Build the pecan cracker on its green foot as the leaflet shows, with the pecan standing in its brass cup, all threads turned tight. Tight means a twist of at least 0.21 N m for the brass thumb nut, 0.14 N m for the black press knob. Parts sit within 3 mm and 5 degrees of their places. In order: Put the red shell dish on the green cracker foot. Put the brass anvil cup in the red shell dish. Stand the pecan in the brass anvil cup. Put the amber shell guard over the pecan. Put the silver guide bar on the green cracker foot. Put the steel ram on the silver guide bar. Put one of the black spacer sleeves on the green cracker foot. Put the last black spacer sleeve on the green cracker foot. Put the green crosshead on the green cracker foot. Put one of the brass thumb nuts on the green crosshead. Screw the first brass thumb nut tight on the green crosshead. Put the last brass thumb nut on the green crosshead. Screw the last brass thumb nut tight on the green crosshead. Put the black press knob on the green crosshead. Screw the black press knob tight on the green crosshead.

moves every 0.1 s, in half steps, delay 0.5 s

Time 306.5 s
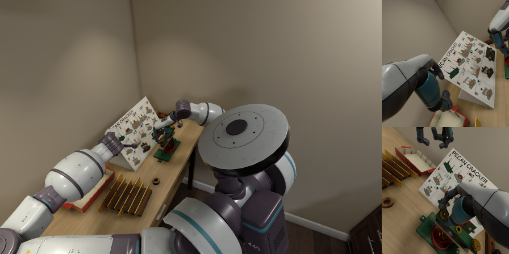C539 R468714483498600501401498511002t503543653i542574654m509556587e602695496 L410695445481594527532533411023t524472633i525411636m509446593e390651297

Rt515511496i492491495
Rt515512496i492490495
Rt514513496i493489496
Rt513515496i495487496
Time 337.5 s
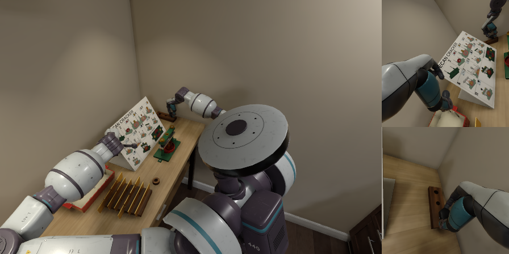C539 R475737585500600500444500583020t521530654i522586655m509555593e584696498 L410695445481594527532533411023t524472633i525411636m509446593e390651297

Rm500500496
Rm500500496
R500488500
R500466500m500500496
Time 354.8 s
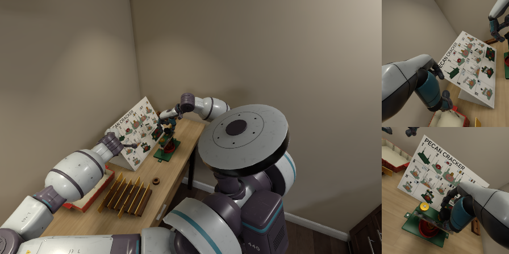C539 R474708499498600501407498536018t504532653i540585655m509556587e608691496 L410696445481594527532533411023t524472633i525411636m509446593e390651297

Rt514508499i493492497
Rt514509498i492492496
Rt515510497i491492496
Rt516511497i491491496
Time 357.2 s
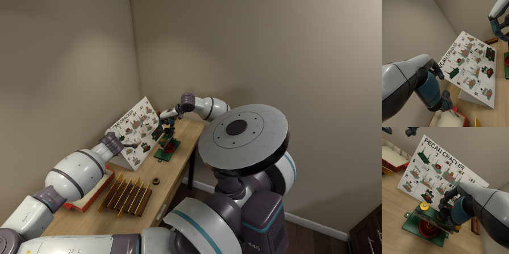C539 R474708499498600501407498536004t501541653i543575654m509556587e608691496 L411695445481594527532533411023t524472633i525411636m509446593e390651297

Rt516514496i492489496
Rt514515495i494488496
Rt512516496i496487497
Rt504499499i496503500
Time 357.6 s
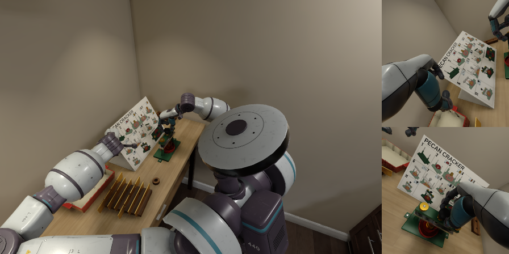C539 R474708499498600501407498536012t508535653i537580654m509556587e608691496 L410696445481594527532533411023t524472633i525411636m509446593e390651297

Rt501496499i498506500
Rt498496500i501505500
Rt492498500i508502500
Rt483503500i516497500
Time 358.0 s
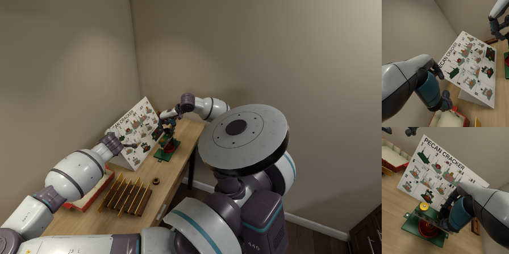C539 R474708500498600501407498536018t519531653i525584654m509556587e608691496 L410696445481594527532532411023t524472633i525411636m509446593e390651297

Rt480509500i520491500
Rt484511500i515489500
Rt495512500i506489499
Rt506514500i496487498
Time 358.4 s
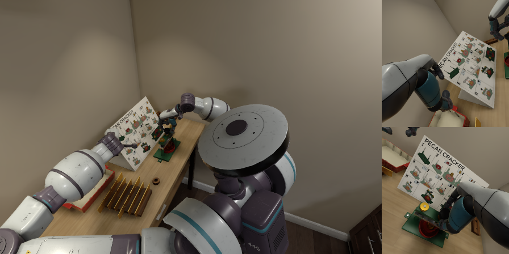C539 R474708499498600501407498536025t521528653i523590654m509556587e608691496 L410695445481594527532533411023t524472633i525411636m509446593e390651297

Rt512515499i492485497
Rt514510500i493490498
hold
Rt514508499i493492496
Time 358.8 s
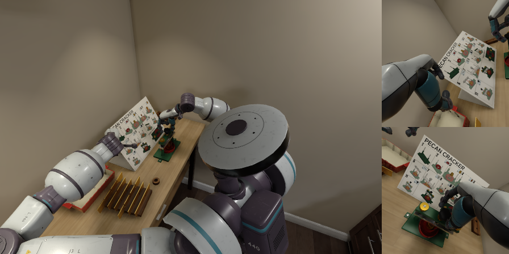C539 R474708499498600501407498536012t499536653i545581655m509556587e608691496 L410696445481594527532533411023t524472633i525411636m509446593e390651297

Rt514509498i491492496
Rt515510497i490492496
Rt516511496i490491496
Rt516513496i491490496
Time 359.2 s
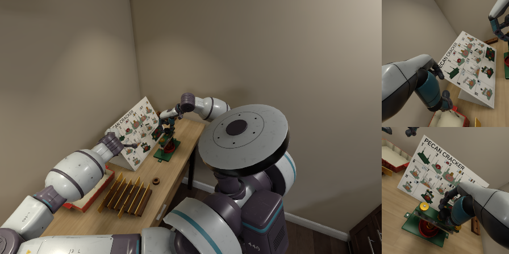C539 R474708499498600501407498536005t503540654i542575655m509556587e608691496 L411695445481594527532533411023t524472633i525411636m509446593e390651297

Rt515515496i492488496
R500500498t513516496
Rt505500499i496502500
Rt502497499i498505500
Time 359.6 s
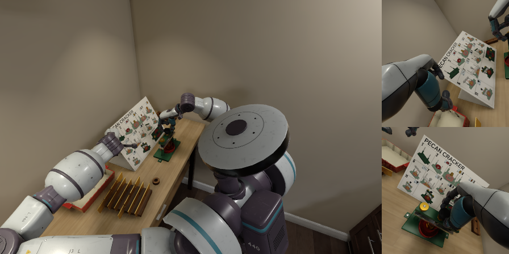C539 R474708499498600501407498536013t508535654i536580655m509556587e608691496 L410696445481594527532533411023t524472633i525411636m509446593e390651297

Rt501496499i500506500
Rt496497500i505503500
Rt487501500i513499500
Rt480507500i519493500
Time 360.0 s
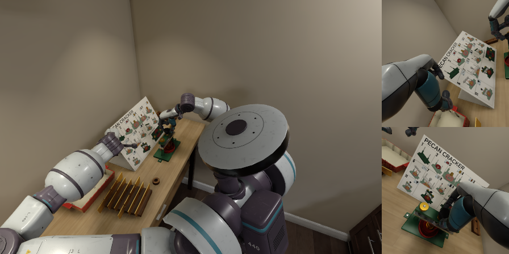C539 R474708499498600501407498536018t520531654i524584654m509556587e608691496 L410696445481594527532533411023t524472633i525411636m509446593e390651297

Rt480511500i518490500
Rt490512500i510489500
Rt502513500i500488499
Rt511515499i493485497
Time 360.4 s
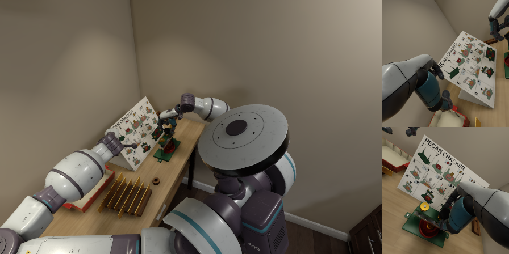C539 R474708499498600501407498536025t519527653i526590654m509556587e608691496 L410695445481594527532533411023t524472633i525411636m509446593e390651297

Rt512515499i491486496
Rt513509500i493491497
Rt514508500i493492497
Rt515508498i492493496
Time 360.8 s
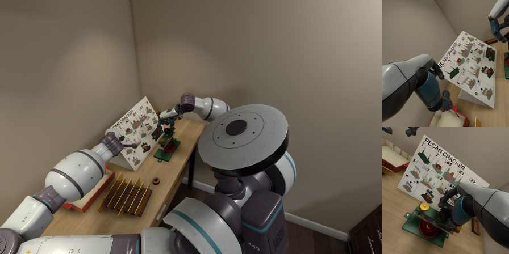C539 R474708499498600501407498536009t498538653i546579655m509556587e608691496 L410695445481594527532533411023t524472633i525411636m509446593e390651297

Rt516509498i491493496
Rt516510497i490492496
Rt517512496i491490496
Rt516514496i492489496
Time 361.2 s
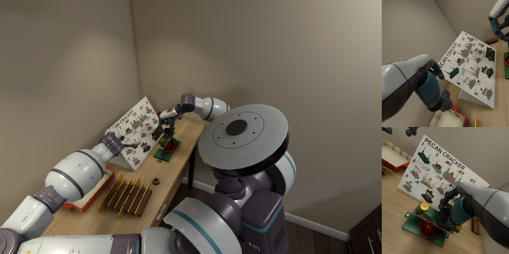C539 R474708499498600501407498536005t502540653i541575654m509556587e608691496 L410695445481594527532533411023t524472633i525411636m509446593e390651297

Rt514515495i494488496
Ri496487497
Rt503498499i497504500
Rt501495500i499506500
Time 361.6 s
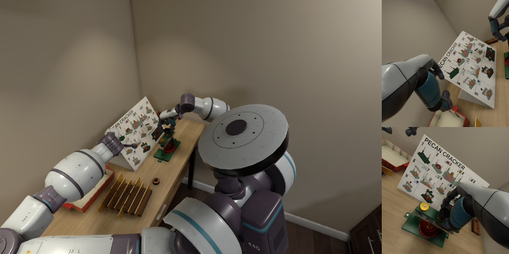C539 R474708499498600501407498536015t511534654i533582654m509556587e608691496 L410696445481594527532533411023t524472633i525411636m509446593e390651297

Rt498496500i502505500
Rt490499500i509501500
Rt482505500i517495500
Rt479510500i519491500
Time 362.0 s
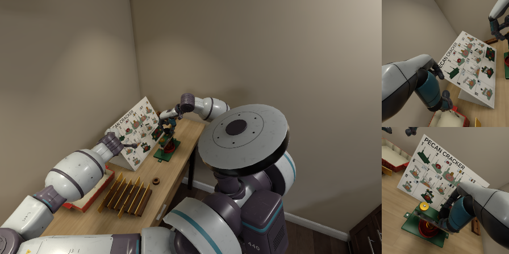C539 R474709499498600501407498536019t522531653i523585654m509556587e608692496 L410696445481594527532532411023t524472633i525411636m509446593e390651297

Rt486511500i514490500
Rt497512500i503489499
Rt508514499i495486497
Rt512515499i491485496
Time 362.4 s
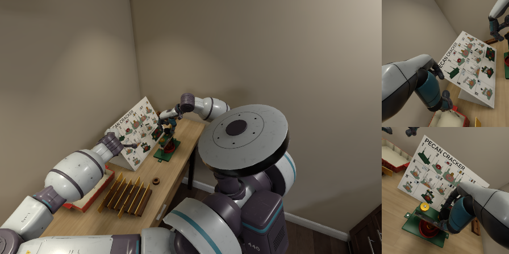C539 R474708499498600501407498536025t519527653i526590654m509556587e608691496 L410695445481594527532533411023t524472633i525411636m509446593e390651297

Rt514510500i494491498
Rt513508500i493492498
Rt514508499i493492497
Rt515509498i492492496
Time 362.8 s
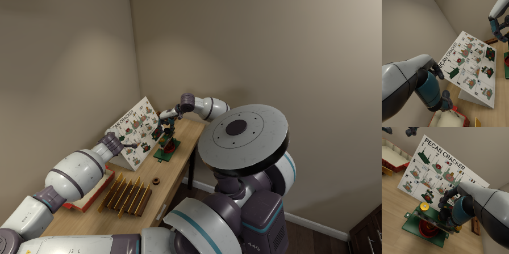C539 R474708499498600501407498536007t499539653i544577654m509556587e608691496 L410695445481594527532533411023t524472633i525411636m509446593e390651297

Rt516510497i491492496
Rt516512496i490491496
Rt516513496i491490496
Rt515515496i493488496
